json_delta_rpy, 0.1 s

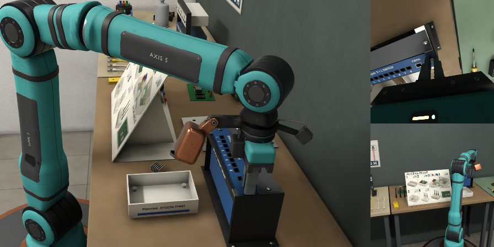R 645 38 151, 1 0 -100, 57 -82 0, 9. Base. Camera 847 -574 660, -43 74 -51, 85 53 5

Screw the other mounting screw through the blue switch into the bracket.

{"arm": {"grip": 0.00}}
